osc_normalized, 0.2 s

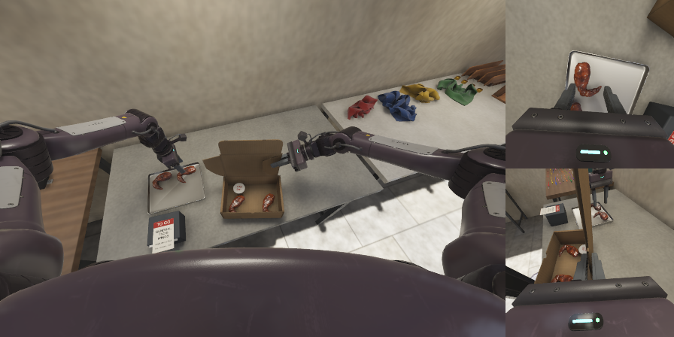R 510 -86 991, -4 86 -50, 100 5 0, 8. L 560 334 899, 5 -14 -99, -92 -40 1, 54. Base. Head 0 57. Camera 127 0 1555, 54 0 -84, 0 -100 0

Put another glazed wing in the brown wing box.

[0.000, 0.000, 0.000, 0.000, 0.000, 0.000, 0.87, 0.106, 0.025, -0.032, 0.009, -0.006, -0.041, 0.03, 0.000, 0.000, 0.000, 0.000, 0.000]
